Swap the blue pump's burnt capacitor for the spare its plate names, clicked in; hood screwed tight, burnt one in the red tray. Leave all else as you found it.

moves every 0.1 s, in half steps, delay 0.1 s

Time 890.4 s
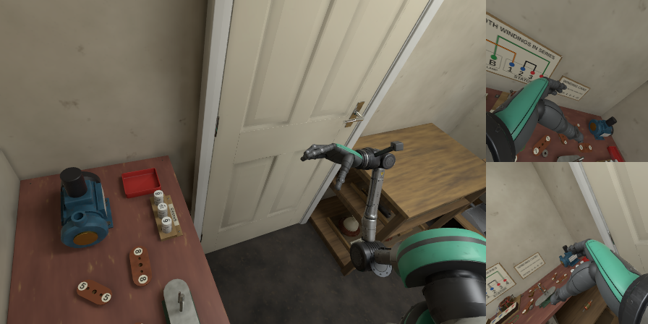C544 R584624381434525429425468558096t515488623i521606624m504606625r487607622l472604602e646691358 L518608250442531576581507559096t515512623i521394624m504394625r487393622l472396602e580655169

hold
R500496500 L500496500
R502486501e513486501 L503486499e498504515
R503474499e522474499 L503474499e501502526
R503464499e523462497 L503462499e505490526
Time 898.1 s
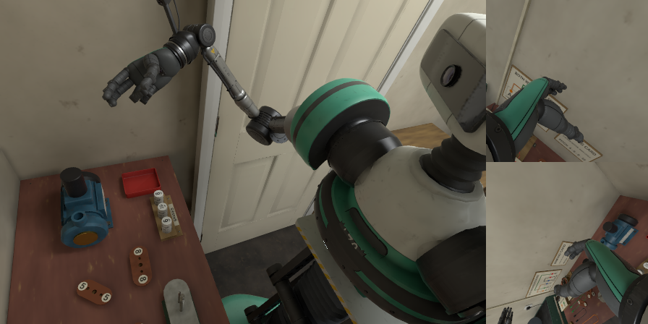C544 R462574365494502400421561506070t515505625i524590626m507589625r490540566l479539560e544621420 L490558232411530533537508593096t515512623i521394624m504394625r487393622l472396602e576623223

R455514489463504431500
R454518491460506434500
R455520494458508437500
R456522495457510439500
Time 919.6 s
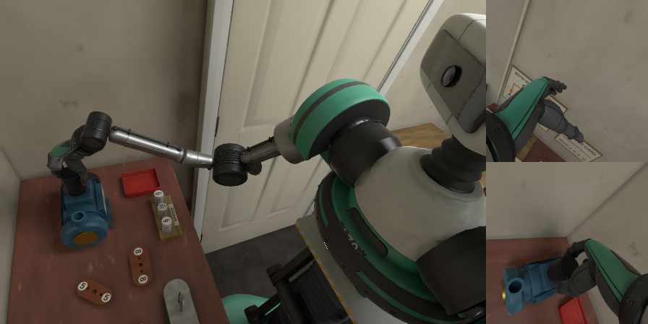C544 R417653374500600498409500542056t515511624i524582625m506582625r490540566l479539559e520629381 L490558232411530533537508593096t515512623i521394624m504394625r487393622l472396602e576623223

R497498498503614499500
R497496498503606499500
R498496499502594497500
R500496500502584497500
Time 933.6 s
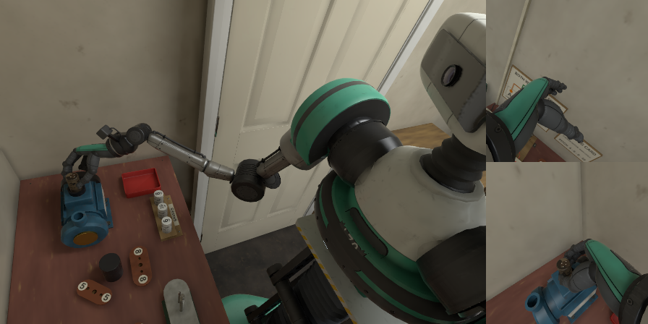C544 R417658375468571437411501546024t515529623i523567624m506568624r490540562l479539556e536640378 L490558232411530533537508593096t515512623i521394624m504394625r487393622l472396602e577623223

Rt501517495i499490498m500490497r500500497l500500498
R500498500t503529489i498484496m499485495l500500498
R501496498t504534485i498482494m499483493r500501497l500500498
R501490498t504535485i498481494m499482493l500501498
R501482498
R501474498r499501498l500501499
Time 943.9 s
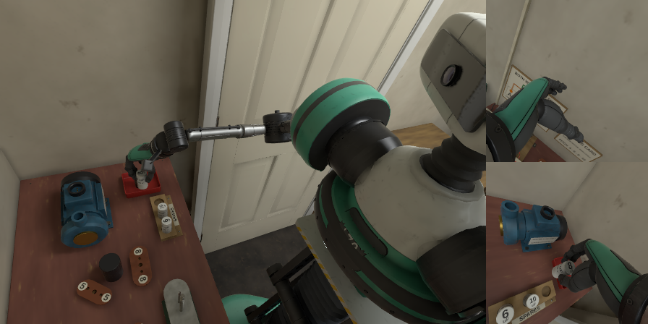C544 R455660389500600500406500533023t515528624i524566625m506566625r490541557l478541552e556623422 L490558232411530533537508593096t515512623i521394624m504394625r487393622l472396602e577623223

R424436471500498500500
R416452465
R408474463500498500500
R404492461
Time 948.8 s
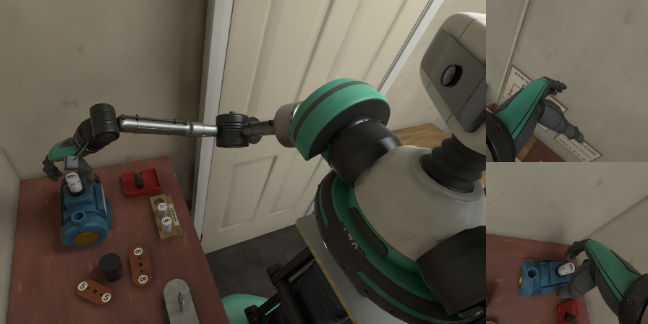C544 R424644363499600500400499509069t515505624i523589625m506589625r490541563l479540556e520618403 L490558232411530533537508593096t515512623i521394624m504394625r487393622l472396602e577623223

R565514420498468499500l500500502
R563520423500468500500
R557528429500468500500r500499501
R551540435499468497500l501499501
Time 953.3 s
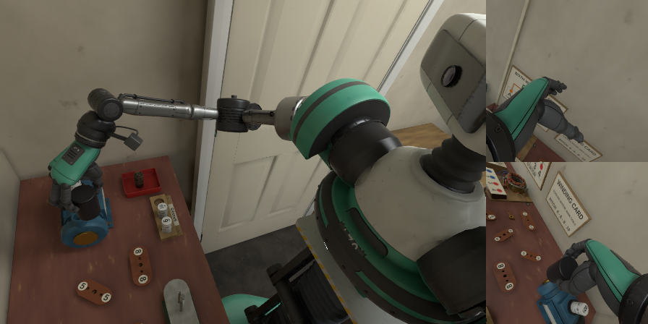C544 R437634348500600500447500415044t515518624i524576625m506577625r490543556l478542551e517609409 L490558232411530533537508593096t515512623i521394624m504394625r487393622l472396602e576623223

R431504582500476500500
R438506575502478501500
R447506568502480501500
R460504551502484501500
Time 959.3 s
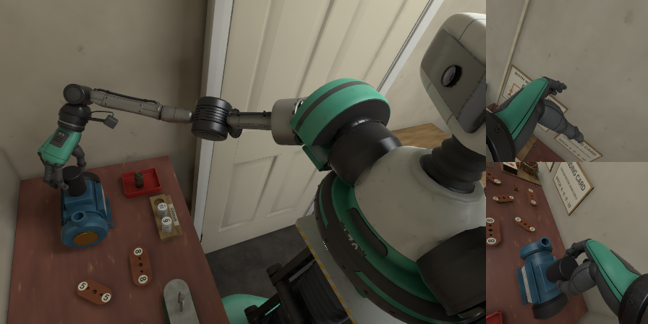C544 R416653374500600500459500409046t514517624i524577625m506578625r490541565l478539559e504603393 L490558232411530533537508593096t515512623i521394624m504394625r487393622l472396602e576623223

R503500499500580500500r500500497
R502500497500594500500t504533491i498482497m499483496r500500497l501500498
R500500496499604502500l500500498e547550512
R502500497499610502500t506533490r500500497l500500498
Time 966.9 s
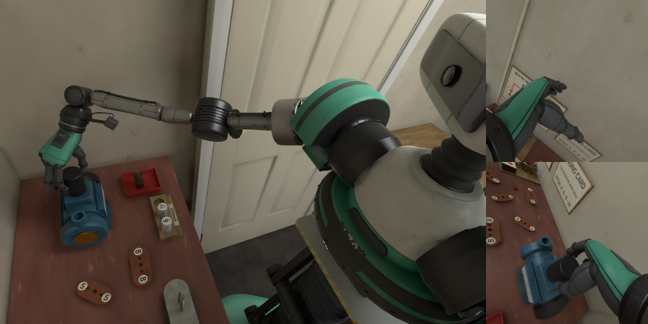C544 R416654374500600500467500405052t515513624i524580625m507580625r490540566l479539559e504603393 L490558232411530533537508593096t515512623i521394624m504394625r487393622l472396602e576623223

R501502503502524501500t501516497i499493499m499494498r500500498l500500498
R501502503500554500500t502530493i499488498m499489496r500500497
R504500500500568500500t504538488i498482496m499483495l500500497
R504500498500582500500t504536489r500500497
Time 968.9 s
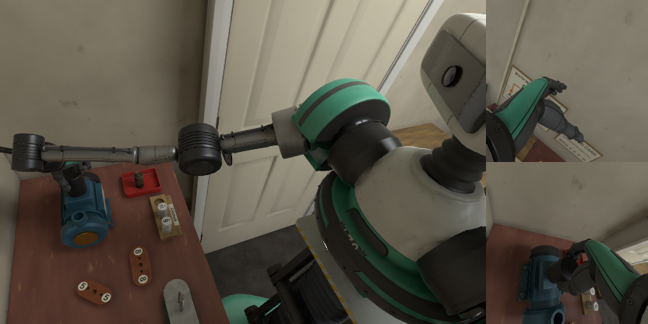C544 R416654374500600500507500600046t513516624i524577625m506577626r490542556l478541551e499603363 L490558232411530533537508593096t515512623i521394624m504394625r487393622l472396602e576623223

Rt501499500i500502500m500502499
Rt502498500i500503500m500503500
Rt502494500i500505500m500505500r500499502l501498502
R498500499500486500500t502496500i500503500m500503500r500499506l500498505
R500500500500460500500t501498500r500499505l500498505
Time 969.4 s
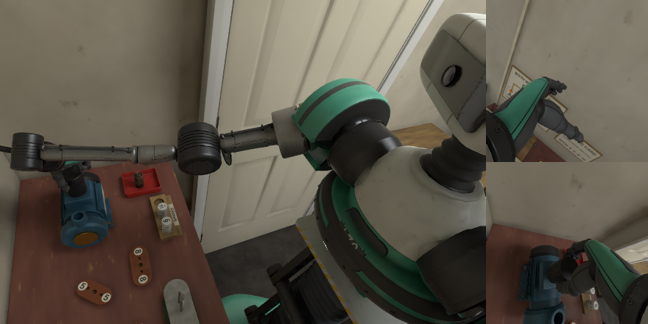C544 R416654374500600500507500600053t514512625i524580625m506580625r490541557l479541552e499602363 L490558232411530533537508593096t515512623i521394624m504394625r487393622l472396602e576623223

R502502501500440500500t500501500
R503500502500426500500r500500502
R502500501500410500500r500500502l501500502e552562580
R501500498502396501500t500501500
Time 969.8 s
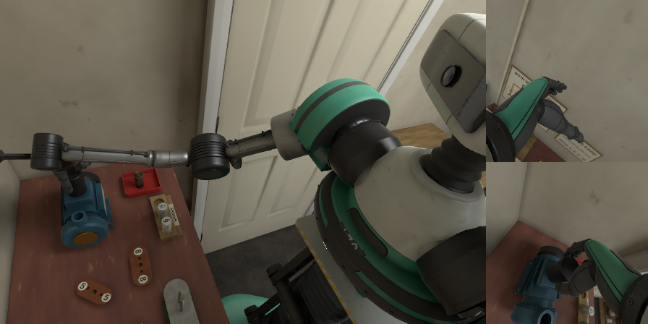C544 R416654374500600500468500595056t515511625i524582625m506582625r490540562l478539556e507616372 L490558232411530533537508593096t515512623i521394624m504394625r487393622l472396602e576623223

R501500498500388500500r500500502
R501500498500388500500r500500502l500500502
R500498500500388500500r500500502
R500498500499388502500
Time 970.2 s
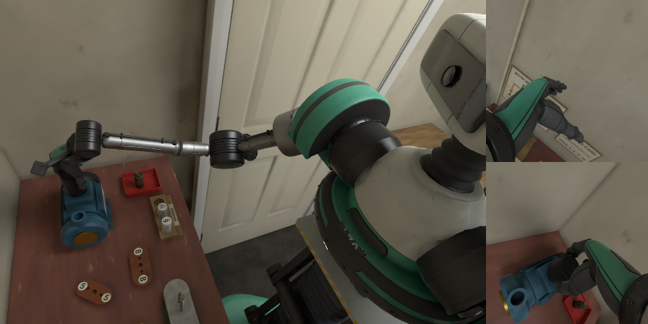C544 R416654374500600501410500543055t515512625i524582625m506582625r490540564l479539558e517624391 L490558232411530533537508593096t515512623i521394624m504394625r487393622l472396602e576623223

R499498502497388501500
R498500503498388499500
R498498503497390501500
R496496502497394501500
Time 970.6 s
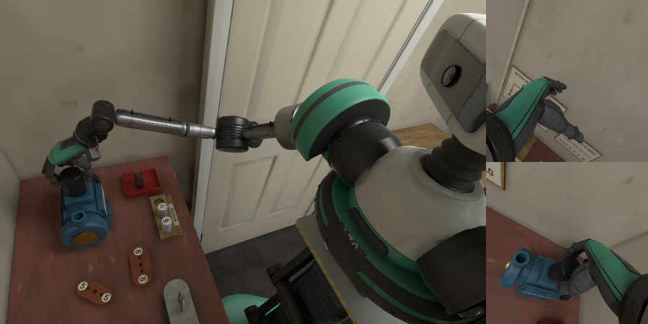C544 R417654374501600502407501462055t515512625i524582625m506582625r490540566l479539560e519619401 L490558232411530533537508593096t515512623i521394624m504394625r487393622l472396602e576623223

R497496501497408501500
R497496501498420499500
R500498500500432500500t500503500i500497500m500497500
R500496500499456502500t500509500i500491500m500491500
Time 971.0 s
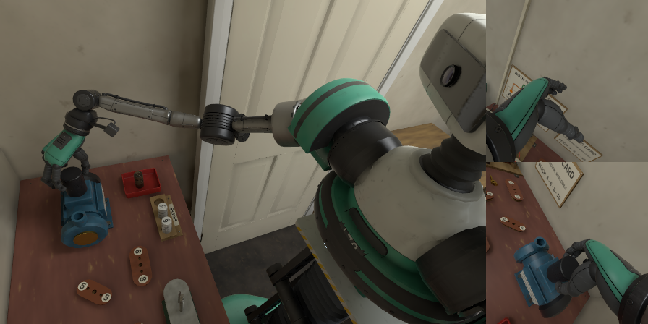C544 R416654374500600501453501412055t515512625i524582625m506582625r490540566l479539560e507608395 L490558232411530533537508593096t515512623i521394624m504394625r487393622l472396602e576623223

R500498500500486500500t500506500i500497500m500498500
R500500500500524500500t501521496i499490499m500491498r500500498l500501498
R502500501500552500500t503537489i498483497m500484495r500500497l501500497
R503500499500564500500t505546482i498477494m500479492l501500497
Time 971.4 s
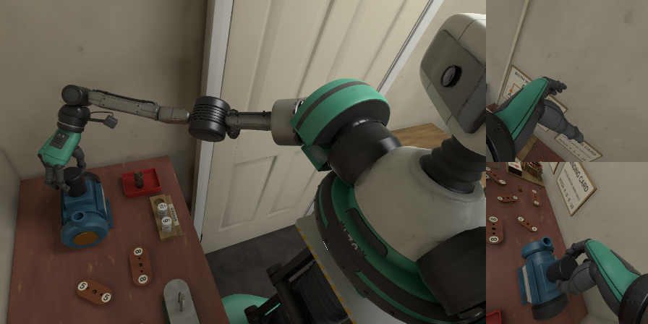C544 R416654374500600500464500407045t515516625i524577625m506577625r490540565l479539559e504604392 L490558232411530533537508593096t515512623i521394624m504394625r487393622l472396602e576623223

R501500498500578500500t506544483r500500497l501501497
R502500497500594500500t507546482i497474493m499476492r500500497l501500497
R502500497500604500500l500500498
R502500497499606502500t506543484i497476494m499478493r500500497l500500498
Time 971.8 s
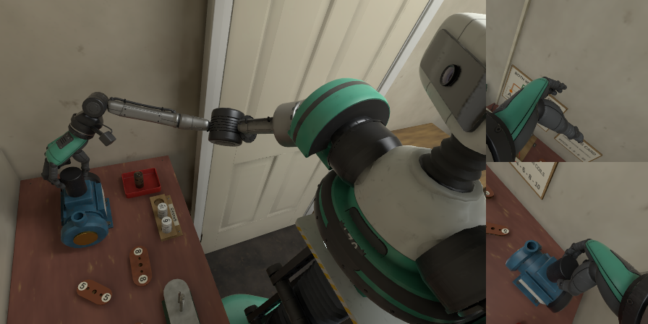C544 R416654374500600501419501441042t514519624i525576625m506576625r491540561l479540555e516615402 L490558232411530533537508593096t515512623i521394624m504394625r487393622l472396602e576623223

R501500498499608502500t505536488i498481496m501482495l500500498
R499500497500612500500t505532491i498483497m501485496r499501497l500501498
R499500497500614500500t504528492i498485497m501486496l500501498
R499500497500614500500t504526493m500487496
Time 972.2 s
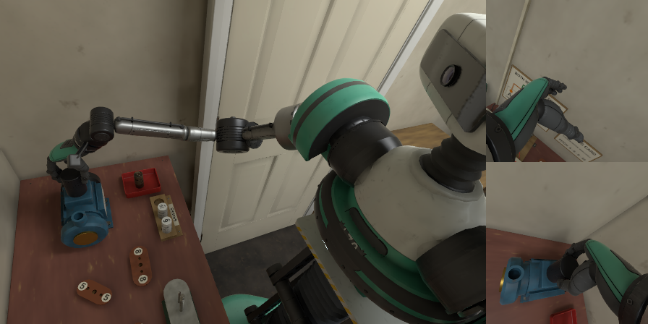C544 R416654374500600500401500517043t514519624i525576625m506576625r490540558l479540553e519621399 L490558232411530533537508593096t515512623i521394624m504394625r487393622l472396602e576623223

R498500499500612500500t504524494i498486497r500501499l500501499
R498500499503612499500t504525494i498485497
R498498499503604499500t504531492i498484497m500486496r500502499l500501499
R498498499501590498500t504536489i498482496m500484495
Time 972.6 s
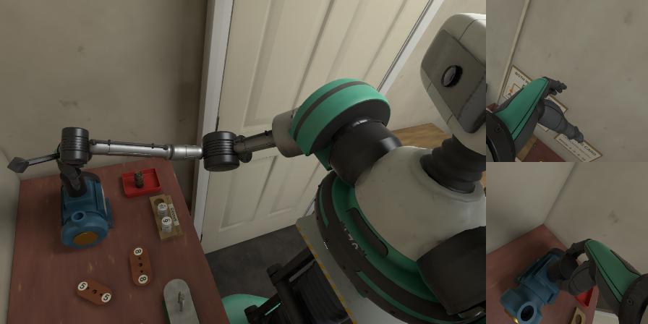C544 R416655374499600499446500584043t515517624i524576625m506575625r490542557l478541551e511620380 L490558232411530533537508593096t515512623i521394624m504394625r487393622l472396602e576623223

R497498501501578498500t505538488i497481496m500483495
R497496501501562498500t503522495i498489498m500490497
R500496500503536499500t501502500i500499500m500499500r500499500
R500496500500504500500t501499500i501501500m500501500
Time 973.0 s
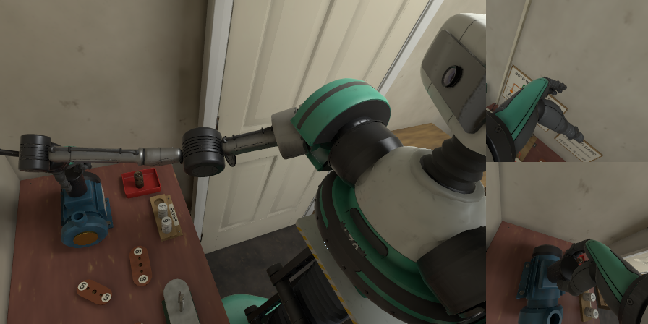C544 R416655374500600500500500600043t514517624i524576625m506575625r490543556l478542551e500605365 L490558232411530533537508593096t515512623i521394624m504394625r487393622l472396602e576623223

R500498500500468500500t501498500i500502500m500501500
R500498500500442500500t501498500i500502500m500502500
R503500499501430498500t501498500i500503500m500502500
R501500498501414498500t500494500i500505500m500506500r500500503l500499503
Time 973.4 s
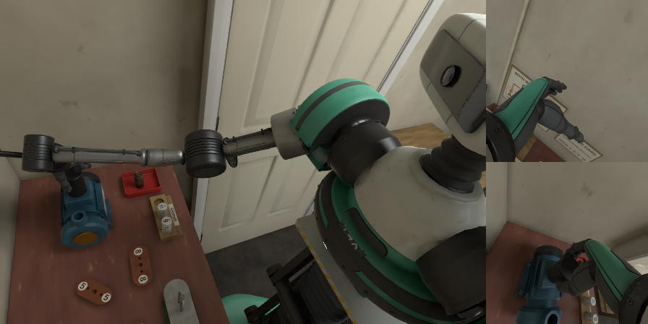C544 R416654374499600500484500599048t515515624i524578625m505578625r490542556l478542551e504612369 L490558232411530533537508593096t515512623i521394624m504394625r487393622l472396602e576623223

R501500498500400500500t500496500i500503500m501504500r500499504e553548590
R502500501500392500500t500498500m501502500r500498507l501498506
R502500501500390500500t500501500l501499503
R502500501500392500500r500500504l500500502
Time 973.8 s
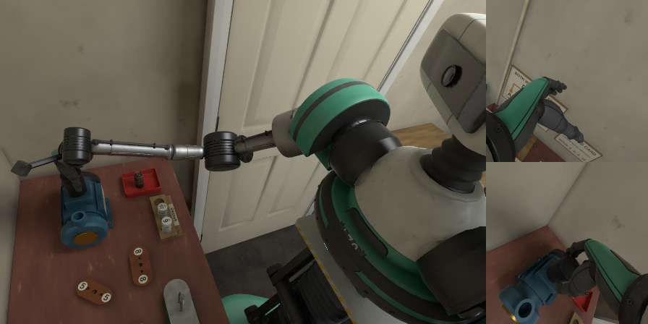C544 R416655374500600501424500565057t515510624i524582625m506582625r490541560l478540554e514622386 L490558232411530533537508593096t515512623i521394624m504394625r487393622l472396602e576623223

R500498500497392501500r500500502l500500502
R500498500497392501500r500500502
R499498502498392499500r500500502
R498498503498392499500l500500502
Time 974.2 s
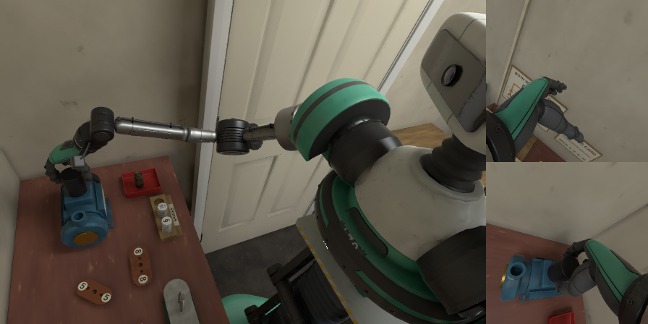C544 R417655374500600501400500490055t515511624i524582625m506582625r490540565l478540558e520620401 L490558232411530533537508593096t515512623i521394624m504394625r487393622l472396602e577623223

R496496502497400501500t500503500i499496500m500497500
R496496502496436502500t500509500i499491500m500491500l501499501
R498498499497482501500t500505500i499498500m500498500
R500500500500542500500t501521496i499491498m500491498r500500498l501500498
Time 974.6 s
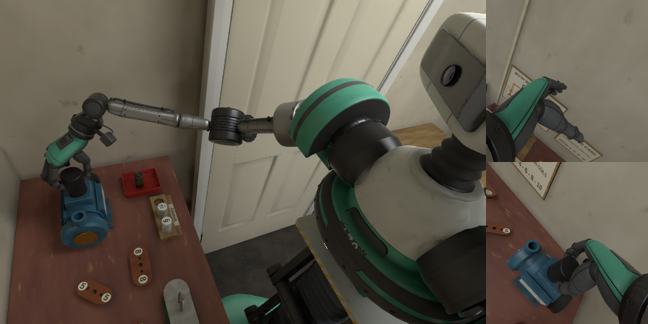C544 R416654374500600500428500431049t515514625i524578626m506578625r490540566l478539559e514614401 L490558232411530533537508593096t515512623i521394624m504394625r487393622l472396602e577623223

R502500501500586500500t503537489i499483496m499485495r500500497
R503500499497606501500t506546482i498477494m499478492l501500497
R501498498497610501500t506543483r500500497l500500497
R499498497500610500500t506544482i497474493m499475491r500500497
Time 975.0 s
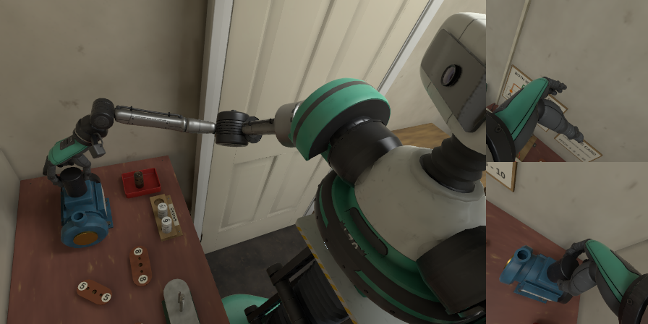C544 R416655374500600500404500473043t514519624i524577625m506577625r490540564l479539557e519618403 L490558232411530533537508593096t515512623i521394624m504394625r487393622l472396602e577623223

R498498499500610500500r500500497l500500498
R498498499502610501500t506543483m500476492r500500497l500501498
R498496499502612501500t505540485i499476494m500479493l501501498
R497496501500612500500t505537487i499478495m500481494r500501497l500501498
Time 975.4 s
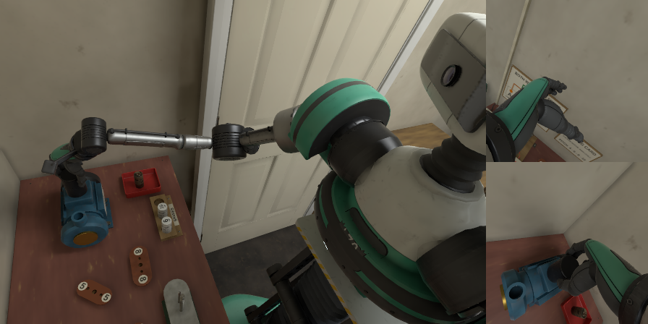C544 R416655374500600499414500550042t514519624i523577625m506576625r490540560l479540554e516622392 L490558232411530533537508593096t515512623i521394624m504394625r487393622l472396602e577623223

R499496502500608500500t506534490i498481496m499482495l500501498
R499496502503594499500t509531492i497484497m499484496
R501496503503582499500t512528493i497487497m499486496r499501499l500501499
R507496504501570498500t516525494i497491498m498487496
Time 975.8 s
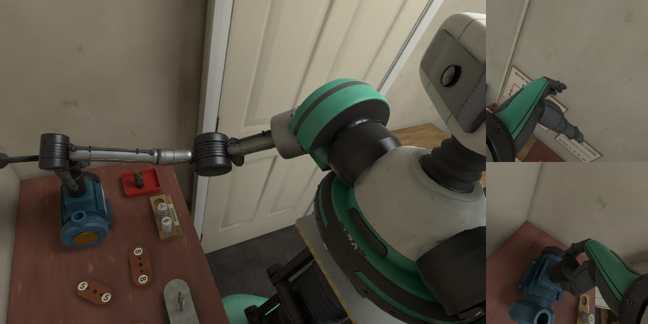C544 R415655373499600499471500596042t506518623i525573625m508577625r491541557l479541552e506615372 L490558232411530533537508593096t515512623i521394624m504394625r487393622l472396602e577623223

R510494503500548500500t519522496i497494499m498488497r499501499
R508494502500524500500t522520497r500501499
R502494501500510500500t522522496i497490498m498488497
Rt520524495i497488498r500501499
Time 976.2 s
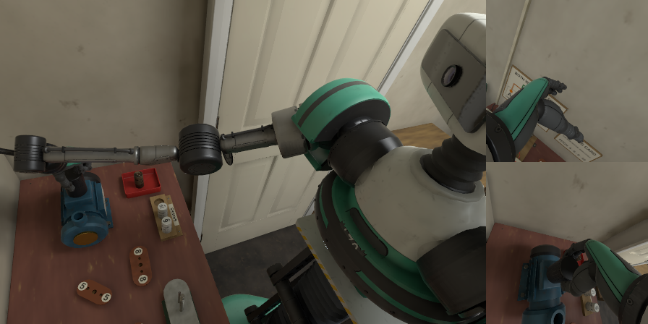C544 R417655374499600500505500600042t506518623i525575625m506575625r490542556l478542551e500603364 L490558232411530533537508593096t515512623i521394624m504394625r487393622l472396602e577623223

Rt520525494i496487497
Rt521527493i496486497m500490497
Rt515520497i497490498m500493498
R496496500499498502500t505506500i500497500m500498500
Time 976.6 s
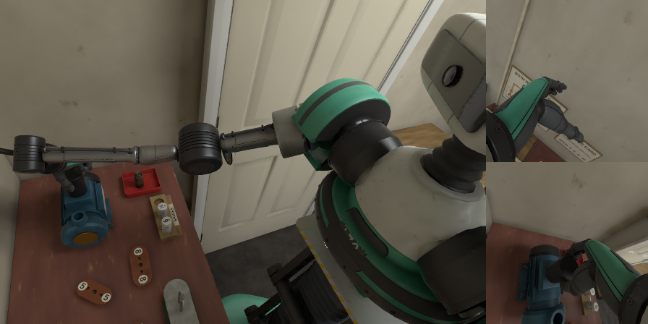C544 R417655374500600501506499600041t507518624i524575625m506574625r490543556l478542551e499603363 L490558232411530533537508593096t515512623i521394624m504394625r487393622l472396602e577623223

R496496500499492502500t500499500i501500500m500501500
R497494501498492499500t501499500i500501500m500501500
R498488499498496499500t501500500
R498472499500498500500t501500500i500501500
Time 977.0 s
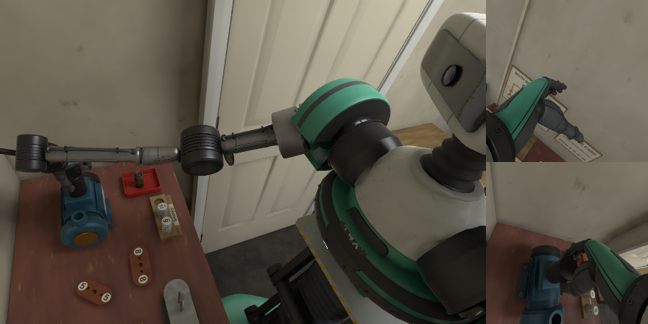C544 R416654374500600500501500600046t506516624i525576626m505576625r490543556l478542551e500605365 L490558232411530533537508593096t515512623i521394624m504394625r487393622l472396602e577623223

R503454499499498502500t501496500i500505500m500504500
R512440500499496506500t505490500i500510500m500511500r500499504l500498504
R523442500497492510500t507485500i499514500m501517499l500499503
R535458505495486516500t506485501i499515500m501517500r500498507l501498506
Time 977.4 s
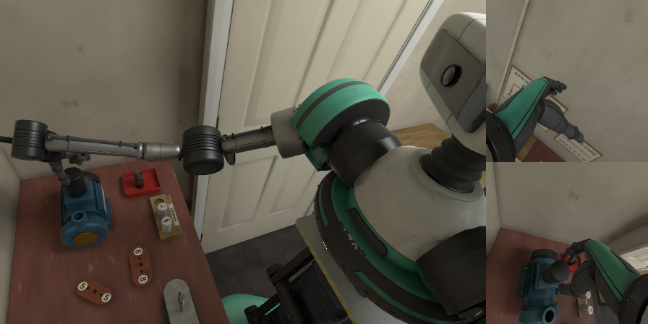C544 R417644374496600500498500600059t509509624i525584626m505584625r490542558l478540553e501607367 L490558232411530533537508593096t515512623i521394624m504394625r487393622l472396602e576623223

R542472504494480522500t503487501i499513500m501513500
R548480506492478525500t502493500m500506500r500500504l501499504e560568567
R549482504492478525500r500500502
R549482504493478526500r500500502l500500502
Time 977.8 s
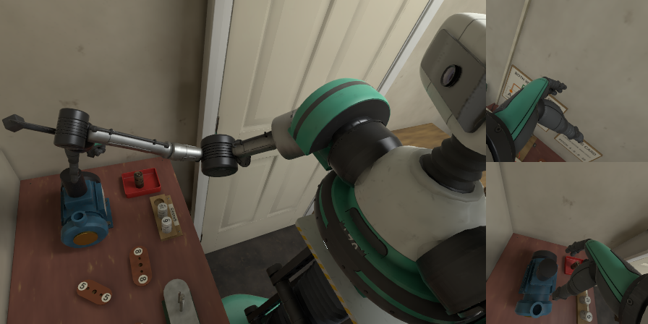C544 R426638375480598493484504599090t514495625i524599626m506599625r490541564l479539558e511621379 L490558232411530533537508593096t515512623i521394624m504394625r487393622l472396602e577623223

R549482504493478526500
R549482504492478525500r500500501
R549482504492478525500
R548482506493478526500
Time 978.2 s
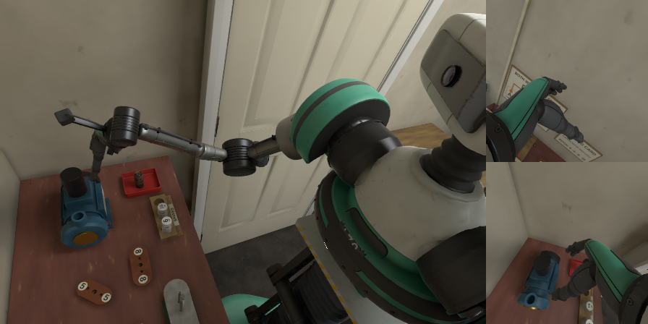C544 R435634375463591483467504594090t515494624i524599626m506599625r490541566l479539560e526631390 L490558232411530533537508593096t515512623i521394624m504394625r487393622l472396602e576623223

R546484505493480526500
R542486504493482524500
R536486503493484519500
R526488504496488514500e549506520
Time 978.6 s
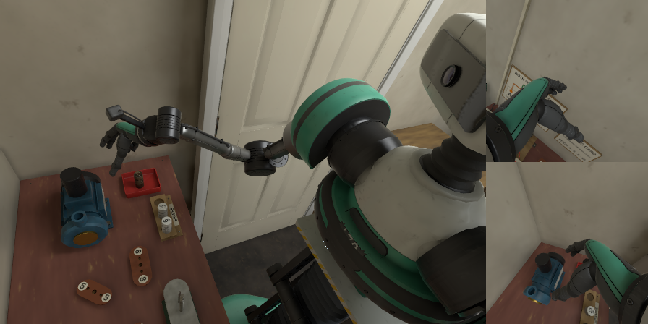C544 R444630376450582473453501588090t515494624i524599626m506599625r490541566l479539560e542637398 L490558232411530533537508593096t515512623i521394624m504394625r487393622l472396602e576623223

R516494500498492508500e533502515
R507498500500496504500
hold
R500500500499500502500
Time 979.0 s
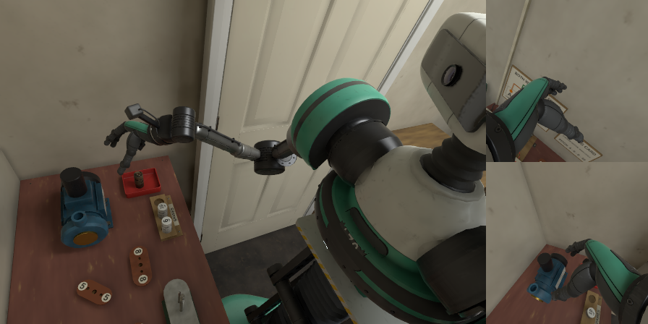C544 R447629376447579469449499586090t515494624i524599626m506599625r490541566l479539560e550637401 L490558232411530533537508593096t515512623i521394624m504394625r487393622l472396602e577623223

hold
hold
hold
hold
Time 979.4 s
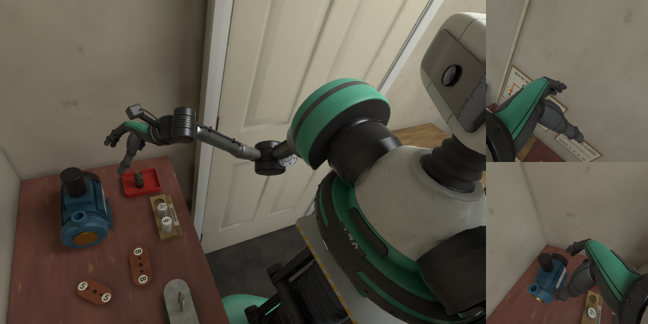C544 R447629376447578468449500586090t515494624i524599626m506599625r490541566l479539560e551638401 L490558232411530533537508593096t515512623i521394624m504394625r487393622l472396602e577623223

hold
hold
hold
hold
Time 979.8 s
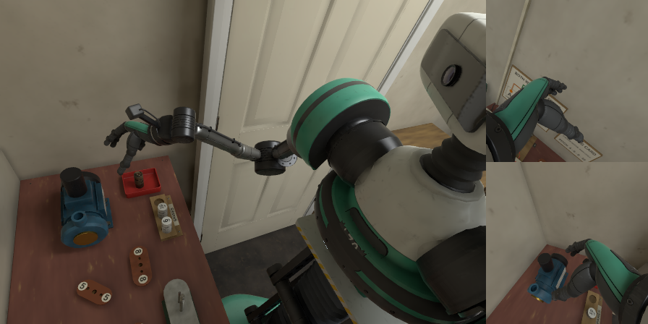C544 R447629376447578468449500586090t515494624i524599626m506599625r490541566l479539560e551638401 L490558232411530533537508593096t515512623i521394624m504394625r487393622l472396602e577623223

hold
hold
hold
hold
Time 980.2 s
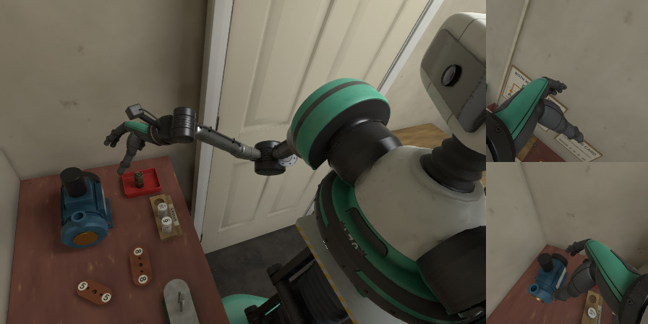C544 R447629376447578468449500586090t515494624i524599626m506599625r490541566l479539560e551638401 L490558232411530533537508593096t515512623i521394624m504394625r487393622l472396602e577623223

done
